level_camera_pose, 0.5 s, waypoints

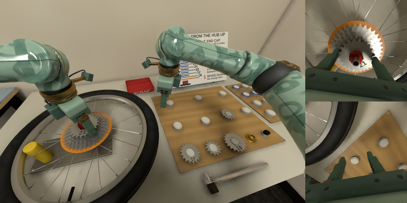R 50 308 343, -1 100 0, 27 0 96, 57. L -228 308 221, -1 100 0, 81 1 -58, 87. Base. Head -14 43. Camera 442, 0 68 73, 100 0 0
R513577336499600500527500596057 L443577305499600500581501442087 B500500500 E500500

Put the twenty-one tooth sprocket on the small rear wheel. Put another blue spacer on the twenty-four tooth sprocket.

R512577336498600501528500596057 L443578305499600501581501441077 E502500
